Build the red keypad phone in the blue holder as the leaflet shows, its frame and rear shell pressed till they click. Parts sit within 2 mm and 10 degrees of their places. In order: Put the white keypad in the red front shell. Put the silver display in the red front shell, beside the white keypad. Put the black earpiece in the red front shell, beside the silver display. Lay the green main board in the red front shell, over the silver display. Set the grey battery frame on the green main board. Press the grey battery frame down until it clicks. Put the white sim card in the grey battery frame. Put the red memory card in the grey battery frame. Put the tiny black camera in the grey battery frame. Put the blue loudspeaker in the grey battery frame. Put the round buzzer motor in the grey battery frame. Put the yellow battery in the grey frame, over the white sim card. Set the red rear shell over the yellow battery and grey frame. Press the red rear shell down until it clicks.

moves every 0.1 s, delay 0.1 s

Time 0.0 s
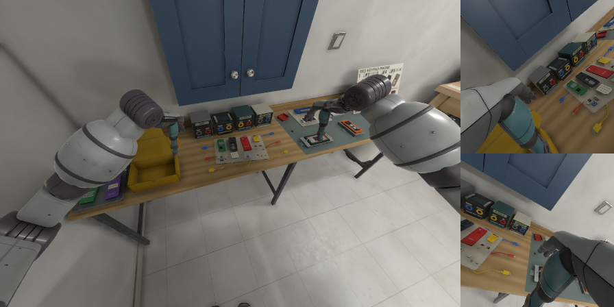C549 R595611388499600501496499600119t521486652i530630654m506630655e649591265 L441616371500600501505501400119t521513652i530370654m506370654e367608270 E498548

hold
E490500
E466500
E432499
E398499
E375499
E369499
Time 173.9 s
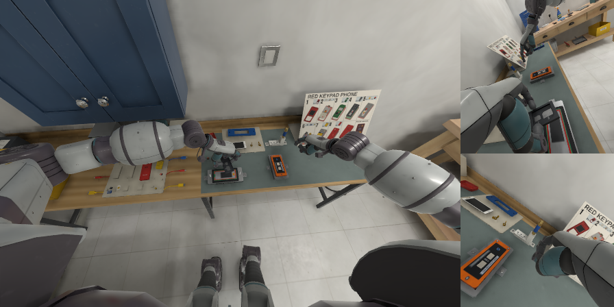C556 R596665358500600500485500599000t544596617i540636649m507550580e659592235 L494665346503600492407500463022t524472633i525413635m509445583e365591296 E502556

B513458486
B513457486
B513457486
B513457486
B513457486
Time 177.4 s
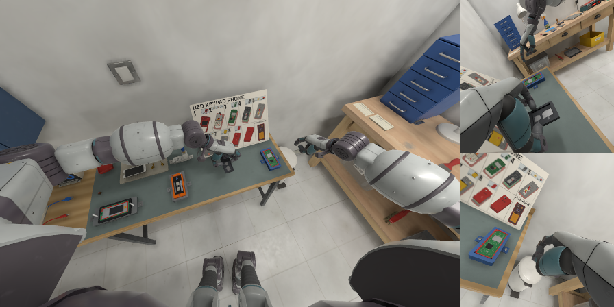C556 R596665358500600500485500599000t544596617i540636649m507550580e659592235 L494665346503600492407500463022t524472633i525413635m509445583e366591296 E502556

L508501503
L517503505
L530505509
L539506513
L549507515
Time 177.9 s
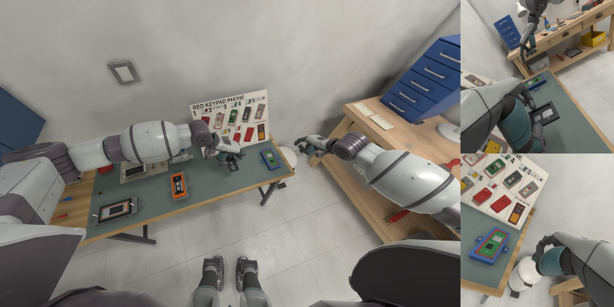C556 R597665358500600500485500599000t544596617i540636649m507550580e659592235 L502667348503600491407500463022t524472633i525413635m509445583e371594300 E502556

L554508517e548516527
L557509517e551514527
L557509518
L557509518
L556508518
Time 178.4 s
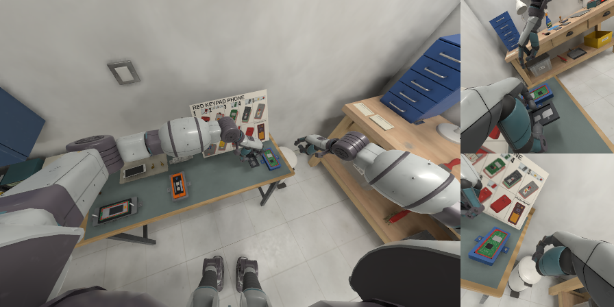C556 R596665358500600500485500599000t544596617i540636649m507550580e659592235 L529671357503600491407499463022t524472633i525413635m509445583e395601313 E502556

L553508517
L549508515e548505513
L539512512
L528514509
L514517505
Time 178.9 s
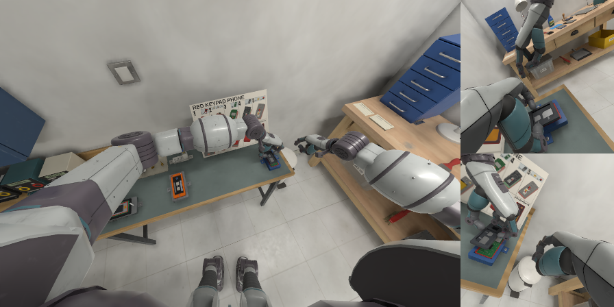C556 R596665358500600500485500599000t544596617i540636649m507550580e659592235 L553676365503600491407499463022t524472633i525413635m509445583e420605321 E502556

L505514502
L500508500
hold
hold
hold
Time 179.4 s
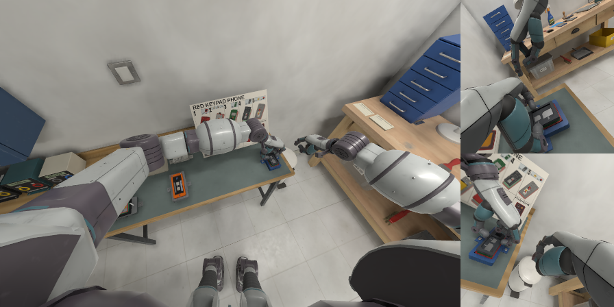C556 R596665358500600500485500599000t544596617i540636649m507550580e659592235 L556680366503600491407500463022t524472633i525413635m509445583e425608320 E502556

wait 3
L500502500501500500500
L500505500502500501500
L501506500
L501504500
L500502500
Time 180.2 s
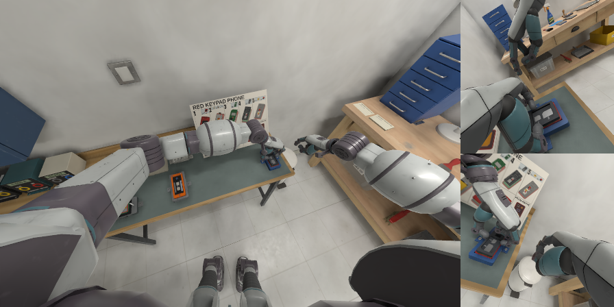C556 R596665358500600500485500599000t544596617i540636649m507550580e659592235 L556682366502600493407500463022t524472633i525413635m509445583e426609320 E502556

hold
hold
Lt500498500
Lt500499500i500501500
Lt500501500i500499500
hold
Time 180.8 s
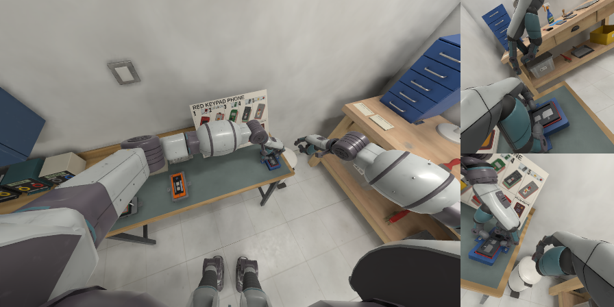C556 R596665358500600500485500599000t544596617i540636649m507550580e659592235 L556682366502600493407500463022t524472634i525413635m509445583e426609320 E502556

Lt500501500i500498500
Lt500502500i500497500m500500504
Lm500500507
Lm500500507
Lm500500505
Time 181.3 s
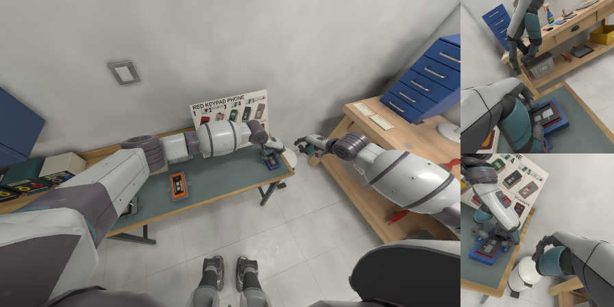C556 R596665358500600500485500599000t544596617i540636649m507550580e659592235 L556682366502600493407500463026t524474634i525410635m509445587e426609320 E502556

hold
Lm500500502
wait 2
L499493500
L496485499
L484480495500498500500
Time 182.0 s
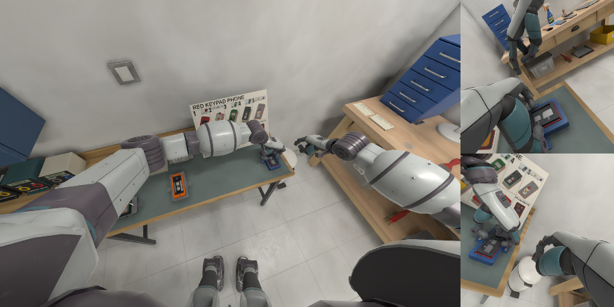C556 R596665358500600500485500599000t544596617i540636649m507550580e659592235 L556682365502600493407500463026t524474634i525409635m509445593e425609320 E502556

L469481490500495500500t500498500i500502500
L455485485500486500500t500494500i500505500
L447488483500477500500i500505500
L446492481499469500500i500505500e448517464
L448493482499464500500i500505500e456521459
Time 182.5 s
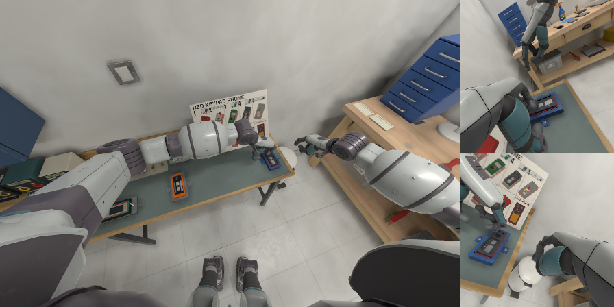C556 R596665358500600500485500599000t544596617i540636649m507550580e659592235 L539673360504600494415500447020t524470634i525414635m509445593e407609313 E502556

L450493483499461500500t500499500e465523458
L451493484500460500500t500498500i500502500e473523458
L451493483500460501500t500501500e479521461
L450492483500462501500t500499499i500503499m500500498e483518464
L450493483500466501500i500500499m500501500e483512469
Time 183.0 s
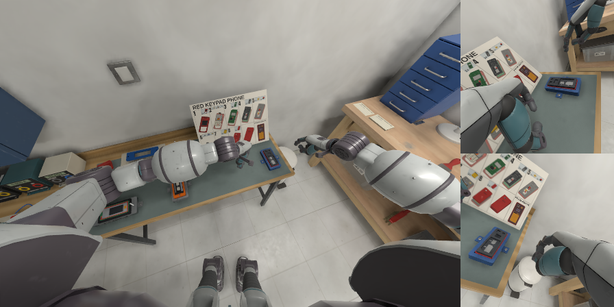C556 R596665358500600500485500599000t544596617i540636649m507550580e659592235 L514669352509600497466500406015t524467634i526418635m509445593e389620292 E502556

L453494484500472501500i500500499m500500501
L460495487500481502500t500499500i500498500m500500501
L468496490499489502500i500499501
L477498492499495501500
L485498495
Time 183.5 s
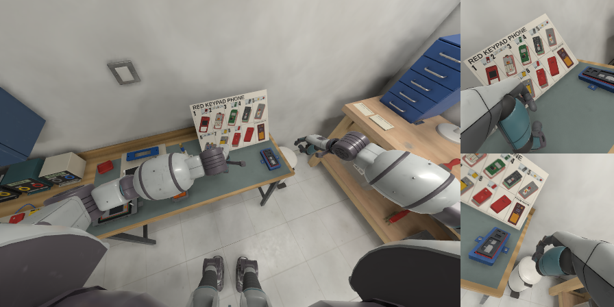C556 R596665358500600500485500599000t544596617i540636649m507550580e659592235 L492665345509600501508501400014t524466633i526418635m509446593e379622279 E502556

L493499497
hold
L500501500
hold
hold
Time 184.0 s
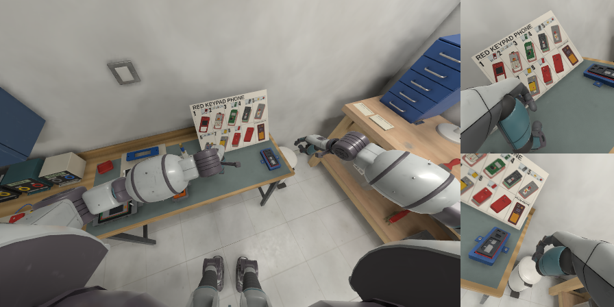C556 R596665358500600500485500599000t544596617i540636649m507550580e659592235 L488665343509600501509500400014t524466633i526418635m509446593e376621276 E502556

hold
R492501498
R483503495
R469506492498500500500
R459508490497500499500
R449508488496500499500
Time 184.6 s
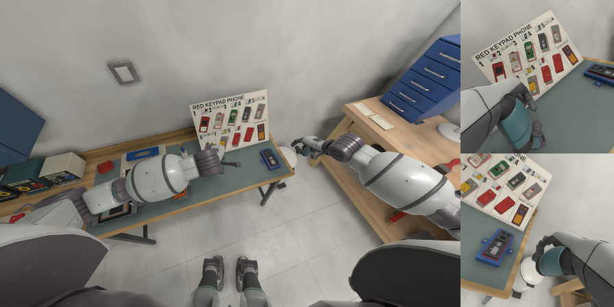C556 R590666356500600499485501599000t544596617i540636649m507550580e657596236 L488665343509600501509500400014t524466633i526418635m509446593e376621277 E502556

R447510487496500499500 L499500500500499500500
R452511488497500500500
R461514490498500500500 L500500500
R476516494
R489518497
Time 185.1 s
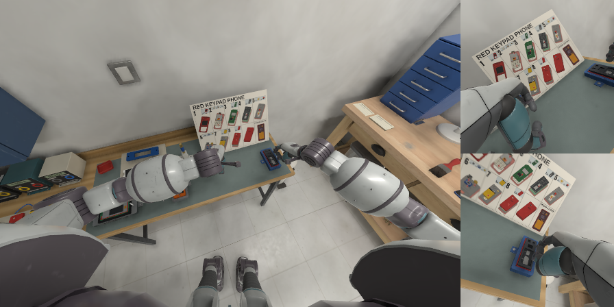C556 R567672350501600493486507599000t544596617i540636649m507550580e646612241 L488665343509600501510500401014t524466633i526418635m509446593e376621276 E502556

R498516499
R499513499
R500512500
R501514499
R501517499e498503501
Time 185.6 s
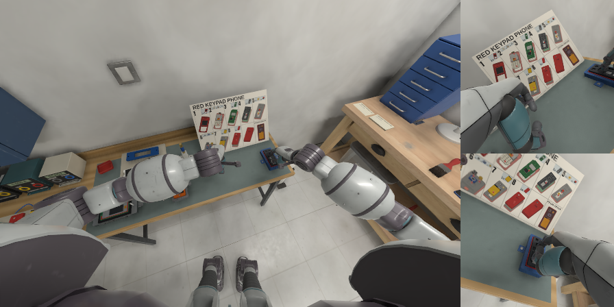C556 R564678350500600494485506599000t544596617i540636649m507550580e643616240 L488665344509600501510500401014t524466633i526418635m509446593e376621277 E502556

R501520499i501499501e497504503
R502522500
R502523500i501498502
R501523500
hold
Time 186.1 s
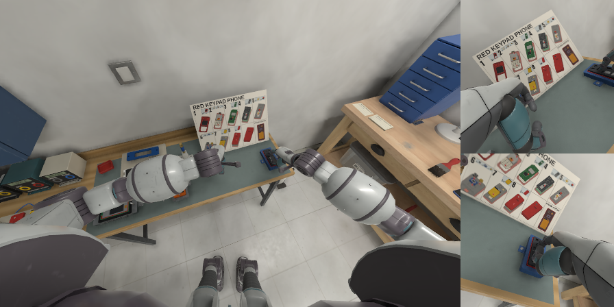C556 R564680351498600501485499599000t544596617i539637649m507550580e643616238 L488665344509600501510500401014t524466633i526418635m509446593e377622278 E502556

Ri502497502
hold
hold
Ri503498501
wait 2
R501519502i504497501
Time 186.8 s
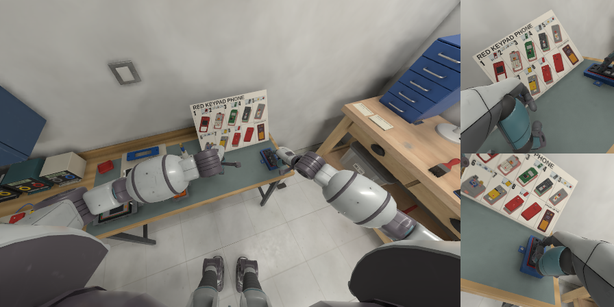C556 R563680351497600504485496599000t544596617i539637650m507550580e644616236 L488665343509600501510500401014t524466633i526418635m509446593e376622278 E502556

R501513502
R501505502
R501491502i503496501
R504478503
R518471507
R535471510497500498500i498501500
